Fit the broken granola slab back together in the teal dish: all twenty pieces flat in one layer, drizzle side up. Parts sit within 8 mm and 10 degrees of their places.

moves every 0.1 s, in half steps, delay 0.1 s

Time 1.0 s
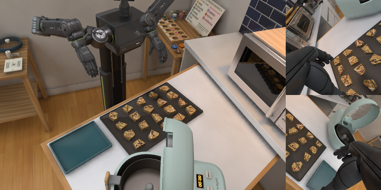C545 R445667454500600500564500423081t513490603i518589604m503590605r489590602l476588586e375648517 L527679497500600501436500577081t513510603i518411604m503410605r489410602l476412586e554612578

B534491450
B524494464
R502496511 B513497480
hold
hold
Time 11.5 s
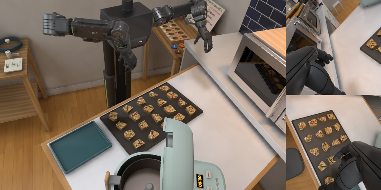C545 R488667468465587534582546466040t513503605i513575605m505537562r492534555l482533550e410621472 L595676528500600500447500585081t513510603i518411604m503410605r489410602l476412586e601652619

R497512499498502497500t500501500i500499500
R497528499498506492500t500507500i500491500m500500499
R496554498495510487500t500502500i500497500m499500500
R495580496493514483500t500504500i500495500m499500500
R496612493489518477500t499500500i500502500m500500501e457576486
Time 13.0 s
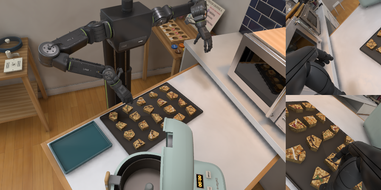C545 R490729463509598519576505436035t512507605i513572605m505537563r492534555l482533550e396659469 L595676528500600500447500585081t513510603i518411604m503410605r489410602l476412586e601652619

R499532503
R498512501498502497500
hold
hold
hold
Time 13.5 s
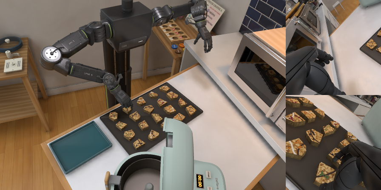C545 R490737463514598516574500433035t512507605i513572605m505537563r492534555l482533550e397663468 L595676528500600500447500585081t513510603i518411604m503410605r489410602l476412586e601652619

R498512501
R499526503
R499536503
R499536503
R498526501
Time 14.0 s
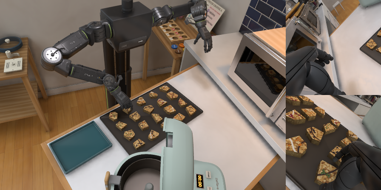C545 R490740463514598515574500433035t512507605i513572605m505537563r492534555l482533550e398665468 L595676528500600500447500585081t513510603i518411604m503410605r489410602l476412586e601652619

hold
hold
hold
hold
Rt500505500i500495500
hold
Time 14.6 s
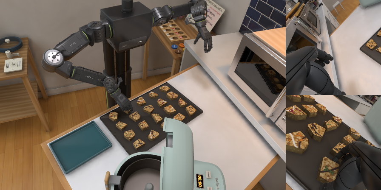C545 R490744463514598515574500433035t512507605i513572605m505537563r492534555l482533550e399666467 L595676528500600500447500585081t513510603i518411604m503410605r489410602l476412586e601652619

Ri500495500
Rt500504500i500495500
Rt500504500i500495500
Rt500501500i500499500
Rt500505499i500495499m500500498r500500499
Rt501507499i501493499m500500497r500500497l501500498
R499490503t501508499i501492499
R499472503t500508499m500500497l501500498
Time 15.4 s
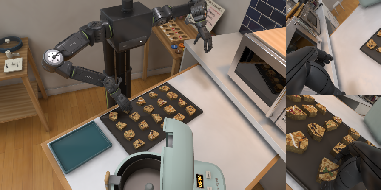C545 R490744463514598515574500433026t513512604i513565605m505537561r492534554l482533549e399666467 L595676528500600500447500585081t513510603i518411604m503410605r489410602l476412586e601652619

R491456496m500500497r500500498l500500498
R479448487i500492499r500500498l500500498
R458454471500502500500m500500497r500500498l500500498
R434468455500504500500
R412480436500506500500m500500498r500501498l500501499
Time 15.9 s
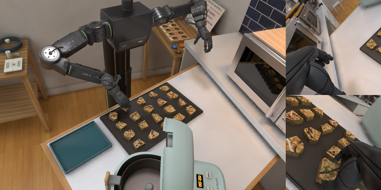C545 R487736461514598515574500433026t513512604i512565605m505537557r492533551l482533546e394663471 L595676528500600500447500585081t513510603i518411604m503410605r489410602l476412586e601652619

R391488420500508500500
R376492410500510500500
R368494405500510500500
R367494404500510500500m500501499r500501499l500501499
R366496402500510500500
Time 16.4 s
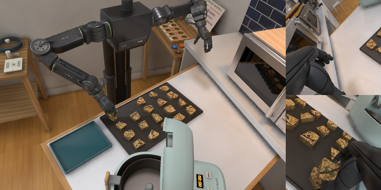C545 R469734448515598515571500429026t512512604i512565605m505537555r492534549l482534545e380663485 L595676528500600500447500585081t513510603i518411604m503410605r489410602l476412586e601652619

R366496402497510499500
R366498402497510499500
R366500402497510499500
R365502403500510500500
R365504403498510501500
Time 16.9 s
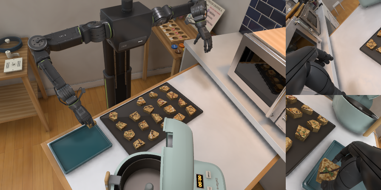C545 R440734426516598514565500424026t512512604i512565605m505538554r492535548l482535544e376664492 L595676528500600500447500585081t513510603i518411604m503410605r489410602l476412586e601652619

R367506404498510501500
R374508407498508501500
R385508414498508501500
R405506428
R427506446497506502500
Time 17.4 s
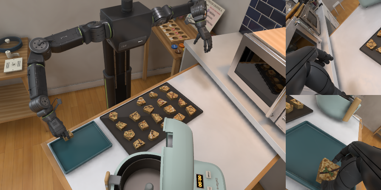C545 R414735407518597513561500420026t512512604i512565605m505538554r492535548l482535544e381663485 L595676528500600500447500585081t513510603i518411604m503410605r489410602l476412586e601652619

R451504464
hold
hold
hold
hold
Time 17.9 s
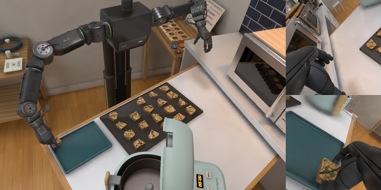C545 R404736399518598512558499419026t512512604i512565605m505538554r492535548l482535544e386664479 L594676528500600500447500585081t513510603i518411604m503410605r489410602l476412586e601652619

hold
hold
hold
R502500503
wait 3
R503496505
R503498505499498498500
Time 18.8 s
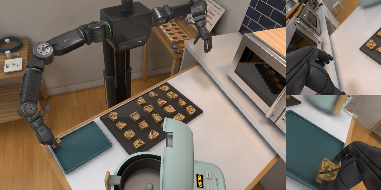C545 R405736399517598512558499419026t512512604i512565605m505538554r492535548l482535544e386664478 L595676528500600500447500585081t513510603i518411604m503410605r489410602l476412586e601652619

R503510505
R500524504
R496530505t499508499i502492499
R491530505
hold
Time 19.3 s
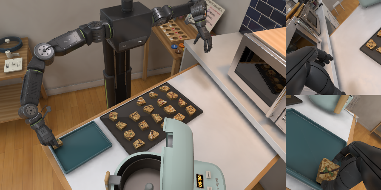C545 R405740399518598511559499419026t512512604i513565605m505538554r492535548l482535544e387665478 L595676528500600500447500585081t513510603i518411604m503410605r489410602l476412586e601652619

R495510503
hold
hold
hold
Rt500506500i500491499
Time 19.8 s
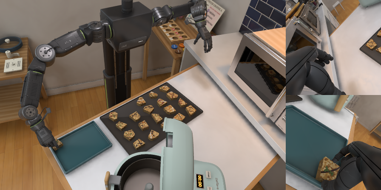C545 R404742399518598511559498419026t512513604i513566605m505538554r492535548l482535544e388665477 L595676528500600500447500585081t513510603i518411604m503410605r489410602l476412586e601652619

R499496503
R499484503
R500468504
R500456504
R499452505
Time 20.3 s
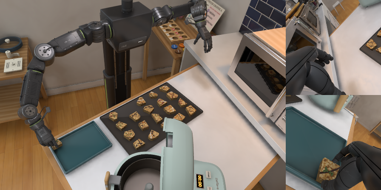C545 R404740399518598511559499419026t512513605i512565605m505538554r492535548l482535544e387665477 L595676528500600500447500585081t513510603i518411604m503410605r489410602l476412586e601652619

R499464503
R501478502
hold
hold
hold
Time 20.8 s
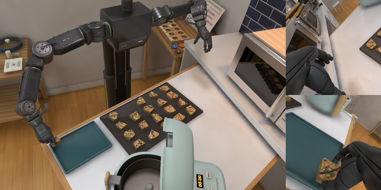C545 R404734399518598511559499419026t512512605i513565605m505538554r492535548l482535544e385663480 L595676528500600500447500585081t513510603i518411604m503410605r489410602l476412586e601652619

hold
hold
hold
R504504502497504506500
R507510500493508511500
R507512500491508512500
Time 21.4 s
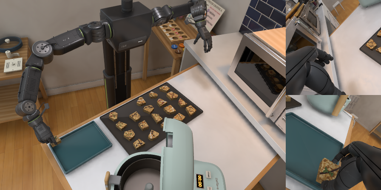C545 R404734399518598511559499419026t512512605i513565605m505538554r492535548l482535544e385663480 L594676528500600500447500585081t513510603i518411604m503410605r489410602l476412586e601652619

R505510501
R503518501
R501528502
R497532502
R493528504t501508499
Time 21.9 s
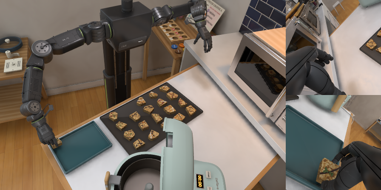C545 R405738399513599507556499417026t512512605i513565605m505538554r492535548l482535544e384664481 L595676528500600500447500585081t513510603i518411604m503410605r489410602l476412586e601652619

R493518504
hold
hold
hold
hold
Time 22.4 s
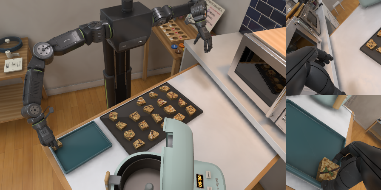C545 R404742399513599507556499417026t512513605i513565605m505538554r492535548l482535544e385665479 L595676528500600500447500585081t513510603i518411604m503410605r489410602l476412586e601652619

Rt501505499i501494499
Rt500502500i500498500
Rt500499500i500501500
Rt500498500
Rt500498500i500501500
Rt500497500i500502500
Rt500497500i500502500
Ri500502500
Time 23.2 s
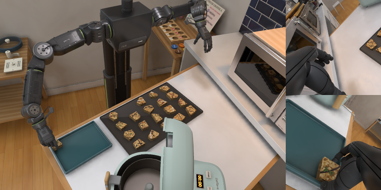C545 R404742399512599507556499417030t512510605i513568605m505538554r492535548l482535544e385665479 L595676528500600500447500585081t513510603i518411604m503410605r489410602l476412586e601652619

R500496504i500501500
R500484504m500499503r500499502l500500501
R503470505m500499505r500498503l500500503
R514458508500498500500m500499506r500499505
R531454514498496501500m500500505l501498504
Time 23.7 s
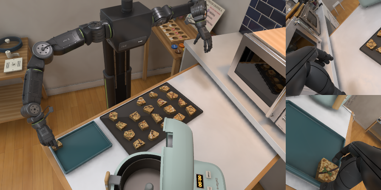C545 R404741399513599507556499417032t512508604i513570605m505537557r492534550l482534545e384664480 L595676528500600500447500585081t513510603i518411604m503410605r489410602l476412586e601652619

R556460525498494501500
R581470536498492504500r500500502l500499502
R606480547498488504500m500500501l500500501
R624484555496486505500l500500501
R635488560496486505500r500500501
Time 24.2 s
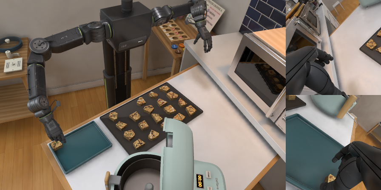C545 R415734404510599506559499419032t512508604i513570605m505537562r492534555l482533549e380663486 L594676528500600500447500585081t513510603i518411604m503410605r489410602l476412586e601652619

R640492562496486505500
R640494562496484505500
R640498562496484505500
R640502562496484505500
R641506564496484505500
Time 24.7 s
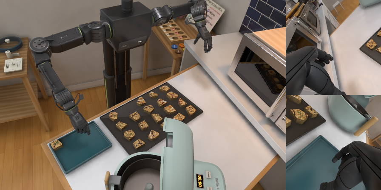C545 R442733415505600504567499426032t512508604i513570605m505537562r492534555l482533550e381663485 L595676528500600500447500585081t513510603i518411604m503410605r489410602l476412586e601652619

R641508564496484505500
R640510562496484505500e558502436
R628512557495486503500
R614512552495488503500
R589512541497490502500
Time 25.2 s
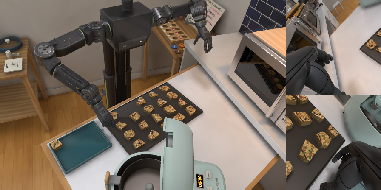C545 R469735427501600502575500434032t512508604i513570605m505537562r492534555l482533550e390663474 L595676528500600500447500585081t513510603i518411604m503410605r489410602l476412586e601652619

R566512533
R539508519
hold
hold
hold
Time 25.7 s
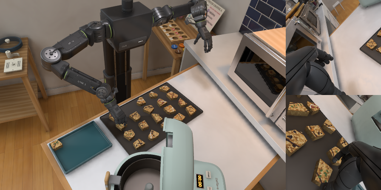C545 R482737432500600500577500437032t512508604i513570605m505537562r492534555l482533550e398665468 L595676528500600500447500585081t513510603i518411604m503410605r489410602l476412586e601652619

R499498503
hold
R499500503t500498500i499502500
R498510501498498501500
R498522501i500502500
R498532501
R498536501
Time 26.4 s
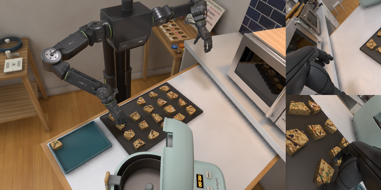C545 R483739432500600500578500437035t512507604i512572605m505537562r492534555l482533550e398665468 L595676528500600500447500585081t513510603i518411604m503410605r489410602l476412586e601652619

R498526501
R499514503
hold
hold
hold
hold
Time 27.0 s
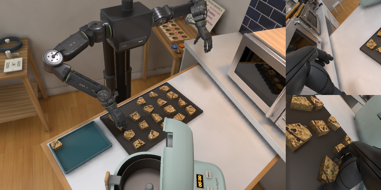C545 R483743432500600500578500438035t512507604i513572605m505537562r492534555l482533550e399667467 L595676528500600500447500585081t513510603i518411604m503410605r489410602l476412586e601652619

hold
R497500499
hold
hold
R498498501
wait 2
Rt501505500i500495500
hold
Ri500495500
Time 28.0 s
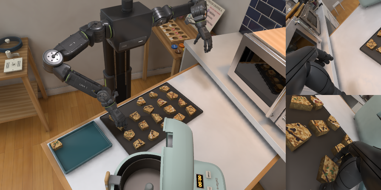C545 R482743432500600500578500438032t512509605i513570605m505537562r492534555l482533550e399667467 L595676528500600500447500585081t513510603i518411604m503410605r489410602l476412586e601652619

Rt500504500i500495500
Rt500504500i500495500
Rt500501500i500499500
Rt500506499i500495499m500500499r500500499l500500499
Rt500507499i500493499m500500497r500500497l500500498
R499490503t500508499i500492499l501500498
R499472503t500508499i501492499m500500497l501500498
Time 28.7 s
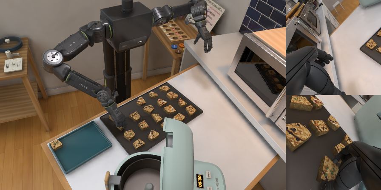C545 R482743432500600500578500438026t513512604i512566605m505537560r492534554l482533549e399667467 L595676528500600500447500585081t513510603i518411604m503410605r489410602l476412586e601652619

R491456496500506500500m500500497r500500498l501500498
R476446491500516500500r500500498l500500498
R452452477500532500500m500500497r500500498l500500498
R427466462500550500500
R402480446500568500500i501492499m500500498r500501498l500501499
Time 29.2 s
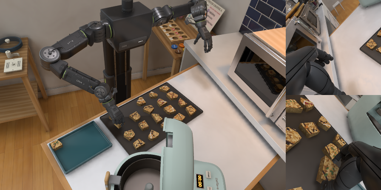C545 R480736431500600500573500432026t513512604i513565605m505537557r492533551l482533546e396665469 L595676528500600500447500585081t513510603i518411604m503410605r489410602l476412586e601652619

R380488433500586500500
R365492423500598500500
R356494420500604500500
R352498417498606501500m500501499r499501499l500501499
R350500418498606501500e497496499
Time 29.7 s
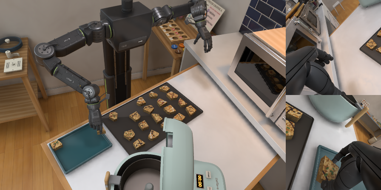C545 R457733417500600501526501403026t512512604i513565605m505537555r492534549l482534545e389664476 L595676528500600500447500585081t513510603i518411604m503410605r489410602l476412586e601652619

R350504418499606503500e508494491
R349506416499606503500
R357508421499602503500
R370508428499594503500
R391508441499578503500
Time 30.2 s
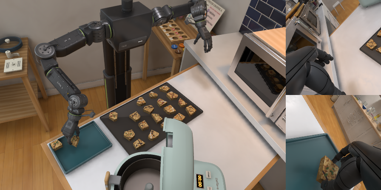C545 R425735399501600501450501413026t512512604i513565605m505538554r491535548l482535544e390663475 L595676528500600500447500585081t513510603i518411604m503410605r489410602l476412586e601652619

R416508454498562501500
R443506470497542502500
hold
hold
R496500500
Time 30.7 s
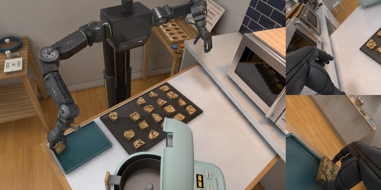C545 R411736391500600500424501435026t512512604i513565605m505538554r491535548l482535544e395665470 L595676528500600500447500585081t513510603i518411604m503410605r489410602l476412586e601652619

hold
hold
hold
R504496502499500503500
R505494501
R505496501499502503500t501508499i500492499
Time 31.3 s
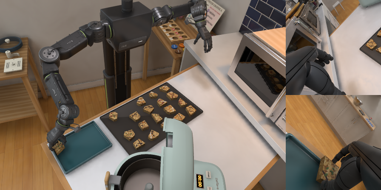C545 R411736391500600500423500436026t512512604i513565605m505538554r491535548l482535544e395665470 L595676528500600500447500585081t513510603i518411604m503410605r489410602l476412586e601652619

R504500502
R501514502
R499528503
R497534502
R492530502
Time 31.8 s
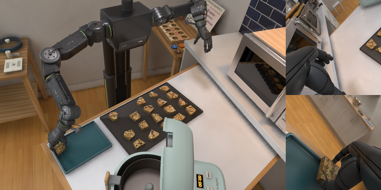C545 R412738391498600500423499437026t513513604i512565605m505538554r491535548l482535544e397666469 L595676528500600500447500585081t513510603i518411604m503410605r489410602l476412586e601652619

R492520502
hold
hold
hold
hold
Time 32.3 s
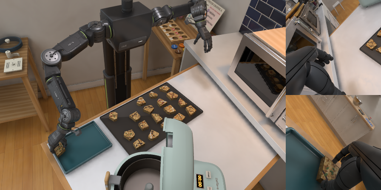C545 R411742391498600500423499437026t513513604i512565605m505538554r491535548l482535544e397667468 L595676528500600500447500585081t513510603i518411604m503410605r489410602l476412586e601652619

Rt500504500i500496500
Rt500501500i500499500
Rt500499500i500501500
Rt500498500i500502500
Rt500498500i500502500
Rt500498500i500502500
Rm500500501r500500501l500500501
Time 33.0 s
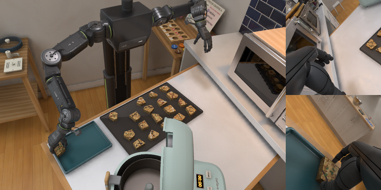C545 R411742391498600500423499437030t513510604i512568605m505538554r491535548l482535544e397667468 L595676528500600500447500585081t513510603i518411604m503410605r489410602l476412586e601652619

Rm500499504r500500503l500498502
R499490503i501501500m500499506l500498503
R499478503m500499506r500500503l500500502
R508464507500492500500m500500504r500500503l500500501
R524456514499482498500r500500502l501500501
